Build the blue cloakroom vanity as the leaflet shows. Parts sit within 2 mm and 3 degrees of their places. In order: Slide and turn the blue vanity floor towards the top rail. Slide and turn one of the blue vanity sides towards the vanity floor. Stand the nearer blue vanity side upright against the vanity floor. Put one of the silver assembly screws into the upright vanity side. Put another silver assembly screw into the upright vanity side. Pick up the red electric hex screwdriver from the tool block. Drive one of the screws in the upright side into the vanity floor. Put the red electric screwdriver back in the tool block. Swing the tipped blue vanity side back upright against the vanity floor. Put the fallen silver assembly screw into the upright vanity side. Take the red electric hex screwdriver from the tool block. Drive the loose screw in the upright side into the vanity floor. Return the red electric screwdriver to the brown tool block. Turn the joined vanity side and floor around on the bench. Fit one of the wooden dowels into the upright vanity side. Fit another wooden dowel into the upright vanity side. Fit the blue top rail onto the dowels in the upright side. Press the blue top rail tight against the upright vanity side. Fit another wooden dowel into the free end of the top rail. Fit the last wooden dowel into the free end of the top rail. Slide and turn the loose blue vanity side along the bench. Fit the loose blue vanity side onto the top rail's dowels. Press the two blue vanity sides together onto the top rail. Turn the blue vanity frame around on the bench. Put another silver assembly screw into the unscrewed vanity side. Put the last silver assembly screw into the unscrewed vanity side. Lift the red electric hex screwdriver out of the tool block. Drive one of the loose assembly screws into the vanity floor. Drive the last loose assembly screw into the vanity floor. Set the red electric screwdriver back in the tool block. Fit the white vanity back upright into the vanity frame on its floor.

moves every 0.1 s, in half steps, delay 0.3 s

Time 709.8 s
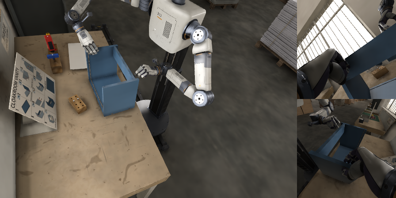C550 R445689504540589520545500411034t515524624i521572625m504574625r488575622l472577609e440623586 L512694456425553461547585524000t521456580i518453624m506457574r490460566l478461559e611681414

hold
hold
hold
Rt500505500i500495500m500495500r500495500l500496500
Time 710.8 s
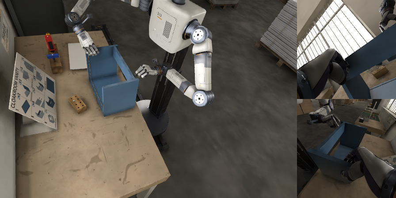C550 R445690503540589520545500411029t515524624i521568626m504569625r488570622l472572609e440622585 L512694456425553461547585524000t521456580i518453624m506457574r490460566l478461559e611680414

Rt500504500i500494500m500495500r500495500l500495500
Rt500504500i500499500m500494500r500495500l500494500
Rt500505500i500500499m500500499r500495500l500494500
Rt500505500r500497500l500494500
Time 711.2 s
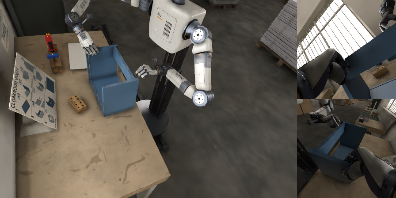C550 R445690503540589520545500411018t515529624i521562626m504563626r488563622l472565609e440622585 L512694456425553461547585524000t521456580i518453624m506457574r490460566l478461559e611680414

Rt500505499i500495499m500496499l501495500
Rt502519493i500487497m501492498r500496498l501498499
Rt503531485i499481493m501489496r500494498l501496499
Rt504535483i499481492m501489496
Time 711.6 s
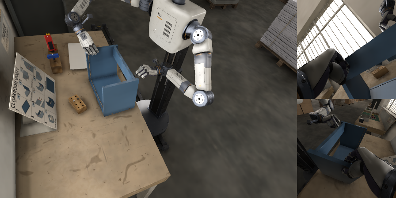C550 R445690503540589520545500411014t515533625i521562625m504562625r487560622l472559610e440622585 L512694456425553461547585524000t521456580i518453624m506457574r490460566l478461559e611680414

Rt504535483i499480492
Rm500489495r501494498
Rl501496499
hold
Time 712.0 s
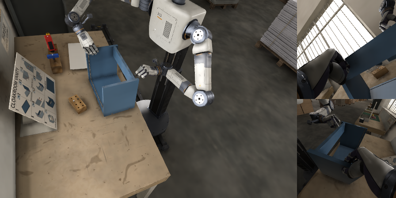C550 R445690503540589520546500411010t516534624i523559626m505559626r487559622l472558610e440622585 L512694456425553461547585524000t521456580i518453624m506457574r490460566l478461559e611680414

hold
L496500500
R501500502 L493500497
R507500493 L496500483500502500500
R514500481500504500500 L500500467
R527500464500508500500 L510498449500502500500
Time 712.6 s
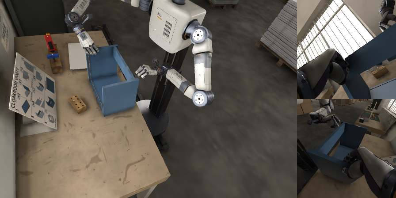C550 R445690503540589520546500411010t516533624i524558626m504558625r487559622l472558610e440622585 L512694455425553461547585524000t521456580i518453624m506457574r490460566l477461559e610680414

R539500449500510500500 L518498432500504500500
R543500442500510500500m501492496r500497499 L522500422500504500500i499497501e546432464
R545500441500512500500 L522502420501504502500
R546498445500514500500e495492477 L517502423501506502500i499496501
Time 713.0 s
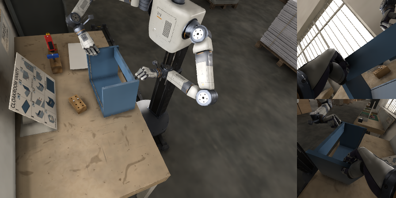C550 R449690499541589519542500409010t516531625i524556625m504557625r488557621l473557609e439622583 L513694447424553463548585523000t521456580i518455624m506457574r490460566l478461559e616672409

R547498451499514498500e495490477 L514502425500506500500i499496501
R549498455497516499500 L511500424500508500500
R551498453497518499500 L510500423500508500500
R554500454498522501500 L509500421500508500500
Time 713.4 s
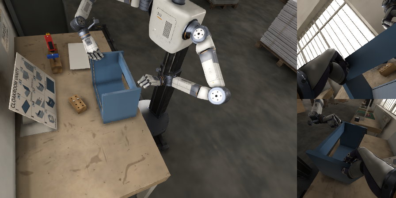C550 R457690489542589516535501406010t516531625i524556625m505557625r487557622l473556609e438621578 L517694432422553466548585521000t521456580i518455623m506457574r490460566l478461559e626659404

R554500459500522500500 L506502423500510500500
R557498459499524498500 L503502422500510500500i498492503
R558498461499526498500e497472473 L498502423500510500500i499494502
R559500463498528501500i495482491m500493497e498462463 L492500424500512500500i499494502
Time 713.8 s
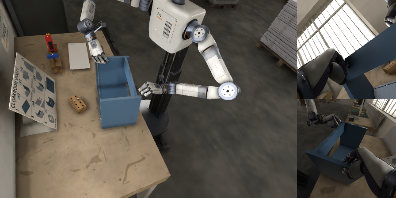C550 R467690481544589510522501402010t516531625i524556625m505557625r487557622l473556609e437620575 L518694417420553471550585518000t521457580i518456623m506457574r490460566l478461559e633649403

R558500465498528501500e499460461 L491500430500512500500i499494502
R553500471497526499500t505537482i499483492r501496499e500464462 L489502438500510500500
R548502474499522498500i504486494e501464457 L487502446500510500500
R544502477502520499500e500472460 L487502454500510500500
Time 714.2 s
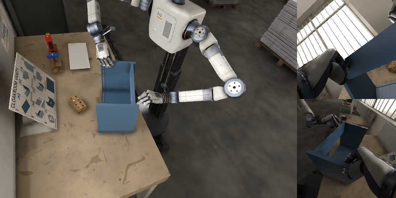C550 R478690474544590502504500400010t513531625i516556624m504557625r487557622l472557609e437614569 L517694403418553478551585514000t521456580i517453624m506457574r490460566l478461559e635643402

R544502477502522499500i499483492m500492496 L484500456502508499500
R545502478499522498500 L483500459502508499500
R549502476499524498500 L479500456500510500500i499495501
R551502475499528498500 L475502457500512500500
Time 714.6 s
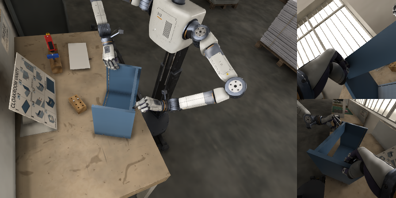C550 R486690469545589496490501400010t515532624i522556625m504557625r488557622l472557609e437609562 L515694393417553483552585510000t521456580i517451625m506457574r490460566l478461559e634642401

R548500474500528500500 L474502459500512500500i499496501
R540500477497522499500 L480502465500510500500i499494502
R529500482497514499500 L488502477
Rt506537483i496482492l499499500 L494500490500502500500i499496501
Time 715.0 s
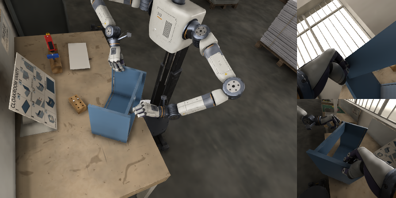C550 R495690465543589489473501404010t515532624i524556625m504557625r488557622l473556609e435622559 L510694385416553490553585506000t521456580i517452624m506457574r490460566l478461559e629643399

R507500496500504500500
R502500499 Li499497501
Rt507538482i500483493l500497499 Li499496501
Li499497501
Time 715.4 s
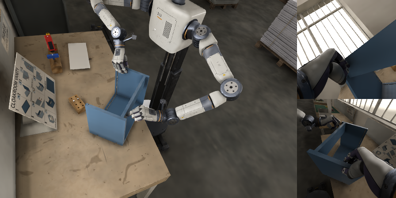C550 R498690463543589485468500405010t515532624i520557625m504557625r488557622l472557610e435626556 L509694382416553492553585505000t521456580i517449625m506457574r490460566l477461559e627643398

R506502494500506500500e500502488 L492500495501502502500i499500500
R515500490500512500500t506537482i497481491 L486500490501506502500i500501500
R529500482500518500500 L477502482500508500500
R537502476500524500500i499483492 L470502474500510500500i500501500e460498485
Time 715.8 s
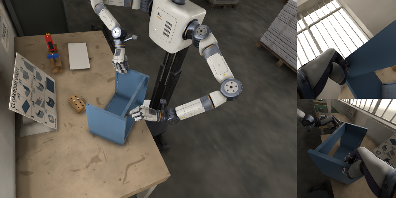C550 R499690463542589485466500406010t515532624i523557625m504557625r488557622l472556609e435626556 L509694382416553492553585505000t521456580i517449625m506457574r490460566l478461559e627643398

R542502473500528500500t509537482i503485494l502497499 L466502472500512500500i500501500
R544502472499528498500 L464502473500514500500
R545502469499528498500 L464502478500512500500
R542500469500528500500i501483493l501498499e526532417 L462502481500512500500i499498501
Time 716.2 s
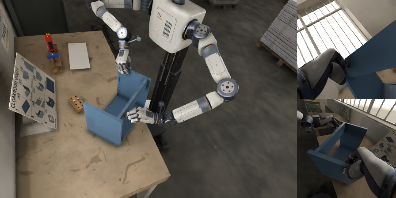C550 R504690459539590479454500411010t514532624i519557625m504557625r488557622l471557609e437632547 L503694379415553498553585501000t521456580i517452624m506457574r490460566l477461559e620643396

R540500470502530499500e531528414 L462500484500512500500
R538500466500530500500e533528418 L461500487500512500500
R536500468500530500500i498482492e540532420 L459500491500512500500i499496501
R533500467500528500500e544530424 L458502493500512500500
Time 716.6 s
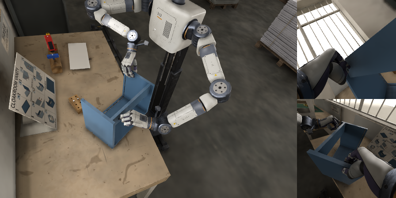C550 R512690453535589472438500421010t515532624i522557625m504557625r488557622l472557609e441639532 L496694375415553505553585497000t521456580i517454624m506457574r490460566l478461559e610644394

R532500468499528498500e547524428 L457502496500514500500i499496501
R531500466499528498500 L457500499500512500500
R530500465500528500500i495481491l499499500 L456502502500512500500
R529498463500528500500 L454502503500512500500i499495502
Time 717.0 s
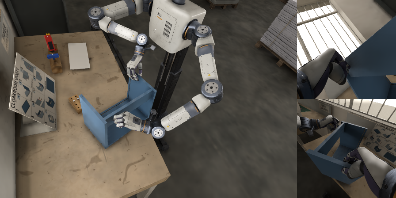C550 R518690447530589466425500434010t516532624i524556625m504557625r488557622l473557609e449644518 L488694373416553513552585492000t521456580i518455623m506457574r490460566l478461559e600645393

R527500464498528501500 L456502505500512500500i498492503
R525500465498528501500i498482491l500498500 L458502505500512500500i499494502
R520500471500524500500 L464500506500510500500i499493502
R514500477499518498500e533504470 L472500504500508500500i499495501
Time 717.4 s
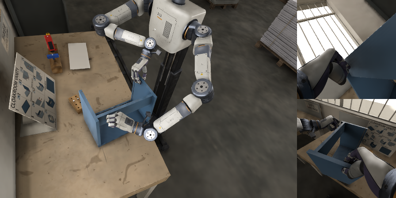C550 R523690441523589461414500449010t515532624i522557625m504557625r488557622l472557609e458649506 L480694373418553519552585488000t521456580i518455624m506457574r490460566l478461559e589646393

R509500487i495480491l500497499e518500484 L485500502i499495502
Li498492502
R501498497t506537483i493479490 Li499497501
Ri490477488r500495498
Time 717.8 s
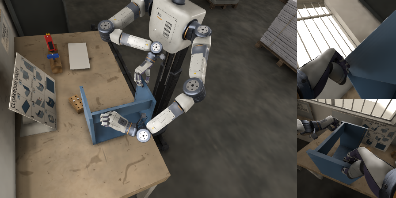C550 R526690436518589459409500460010t517532624i526556625m504557625r488557622l473557610e465650500 L475694374419553524551585485000t521456580i517450625m506457574r490460566l477461559e581647395

Li499500500
Rt505537482i496480490l501498500 L499500498i500501500
R498500501i498481491l502498500 L503500493
Rt503520493i500490496m500496498r501498499l501499500 L508500483i500501500
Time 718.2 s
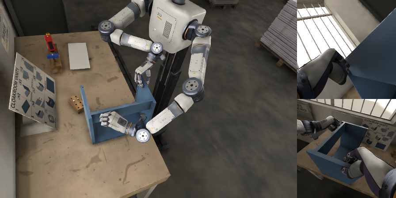C550 R526690436518589458409500459010t517532624i522556625m504557625r487557622l471556609e465650499 L475694374419553524551585485000t521456580i517449625m506457574r490460566l478461559e581647395

R499502503t501500500i503499500m500499500r501500500l500500499 L513498473i500503499
R499502503t500498500i503502500m500502500r500502500l499503500 L515486471500498496500
Rt500496500i501504500m500504500r499504500l499505500 L514468474501492490500i500502499
Rt499492499i501511500m500511500r499512500l500514500 L518442479502488485500
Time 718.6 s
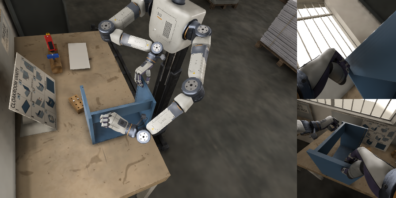C550 R526690436518589458409500459012t518531625i521557625m504557625r488557622l472556610e465650500 L476694371419553524551585485000t521456580i517450625m506457574r490460566l477461559e580648395

Rt498487499i500516500m500515500r500513500l501514500 L519418488503484479500e573408477
Rt498491499i499512500r501512500l501513500 L520400494503480475500i500501500
Rt498497500r500507500l501508500 L519392497502478470500i500502500
L518402498502480473500i500501500
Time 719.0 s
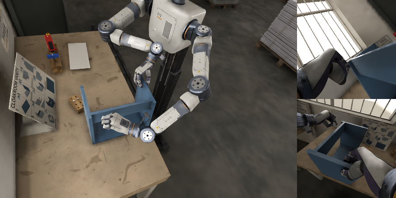C550 R526691436518589458408500460031t517522624i522568625m504568625r487568622l472569610e465651500 L479684367423561519560579490000t521456580i517452624m506457574r490460566l478461559e589637391

L512422497502484477500i500499500
R498486501 L508454497501490487500
R496464505 L503480498501496494500
R492446514 Li500498501
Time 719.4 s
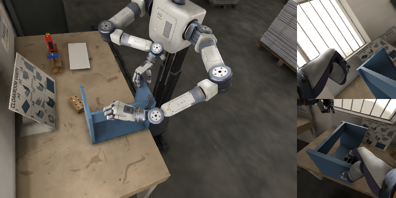C550 R526691437518589458408500460040t515519624i521574625m504574625r487575622l473577610e465651500 L483665366433574510574567500000t521456580i517453624m506457574r490460566l477461559e601617390

R491442523e485472502 L499500498i500498501
R484448538e479476511
R476454555e466470521
R468462573e457450530
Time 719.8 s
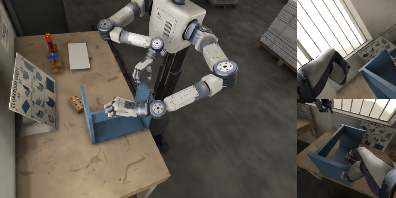C550 R525682439518589458408500460040t515519624i521574625m504574625r487575622l473577610e463647500 L484663366435575509576565502000t521456580i518453624m506457574r490460566l478461559e602615391

R463466580e447424536
R468476570e458440534
R484488538
R496498509503500501500
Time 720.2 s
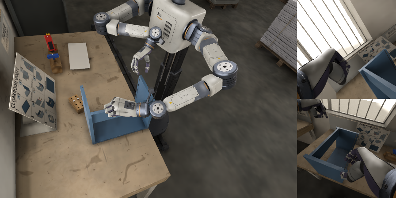C550 R519673452518589458408500460040t515519624i521574625m504574625r487575622l473577610e455637505 L484663366435575509576565502000t521456580i518453624m506457574r490460566l477461559e602615391

hold
hold
hold
hold
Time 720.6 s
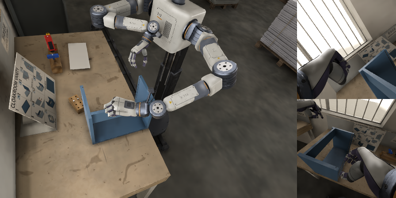C550 R517672457518589459408500460040t515519624i521574625m504574625r487575622l473577610e453634508 L484663366435575509576565502000t521456580i518453624m506457574r490460566l477461559e602615391

R499500503 L498500504
R499500503
L498500501
hold
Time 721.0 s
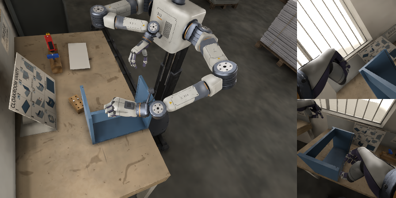C550 R517672457518589459408500460040t515519624i521574625m504574625r487575622l473577610e453634508 L484663366435575509576565502000t521456580i518453624m506457574r490460566l477461559e602615391

hold
B499497496
B496488484
B492475467
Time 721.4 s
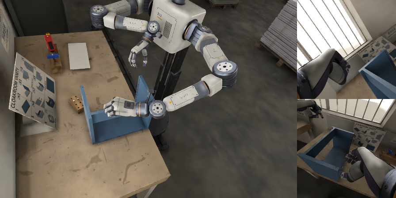C550 R517672457518589459408500460040t515519624i521574625m504574625r487575622l473577610e453634508 L483663366435575509576565502000t521456580i518453624m506457574r490460566l477461559e602615391

B488462450
B486453438
B486447431
B489446431
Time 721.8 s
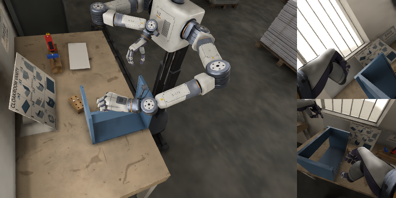C550 R509672469514590458405500468040t515519624i521574625m504574625r487575622l473577610e447634526 L467664381435575515575566496000t521456580i518453624m506457574r490460566l477461559e586615397

B493449436
B496456444
B498467458
B500481474
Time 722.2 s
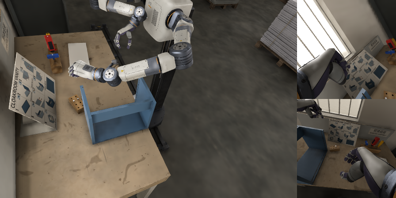C550 R486672506506589455401500487040t515519624i521574625m504574625r487575622l473577610e439634572 L428663428440575527573565480000t521456580i518453624m506457574r490460566l477461559e549615417

hold
hold
hold
hold
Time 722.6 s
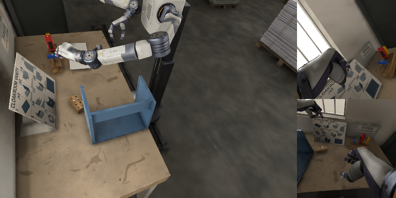C550 R477672522502589454400500496040t515519624i521574625m504574625r487575622l473577610e436634591 L413663449443576532571565474000t521456580i518452624m506457574r490460566l478461559e533615427

hold
hold
hold
hold
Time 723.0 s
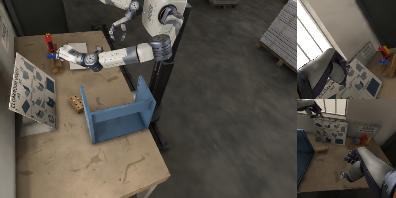C550 R479672519502589455400500495040t515519624i521574625m504574625r487575622l473577610e437634589 L415663445442575532571566475000t521456580i518452624m506457574r490460566l478461559e534615426

hold
hold
hold
R498502504 L498502504
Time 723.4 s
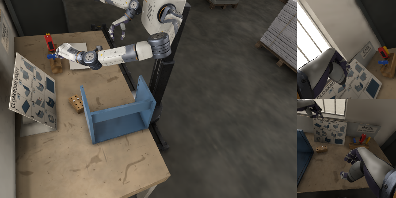C550 R479672519502589455400500495040t515519624i521574625m504574625r487575622l473577610e436634590 L414663446442575532571565474000t521456580i518452624m506457574r490460566l478461559e534615427

R499514503e500514500 L499514503e500514500
R500532500e500532500 L500532500e500532500
R501548497e500548500 L501548497e500548500
R501554497e500552500 L499556498e500552500
